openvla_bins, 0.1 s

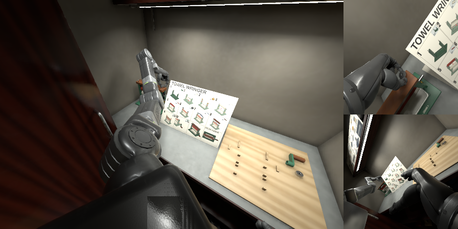R 196 315 263, -68 -53 51, 73 -47 49, 96, tips 15 -12 123, 21 106 124, 4 106 125, -13 107 122, -28 104 102. L -58 -210 817, 1 75 66, -85 35 -39, 11, tips 17 -29 124, 16 -65 125, 6 -45 62, -10 -43 56, -22 -42 51. Base. Head 63 41. Camera 591, 0 -75 -66

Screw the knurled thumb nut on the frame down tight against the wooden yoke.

128 128 128 128 128 128 255 128 128 128 128 128 128 128 128 128 128 128 128 128 128 128 128 128 128 128 128 128 0 132 137 131 126 118 131 128 128 128 128 128 128 128 128 128 128 128 128 128 128
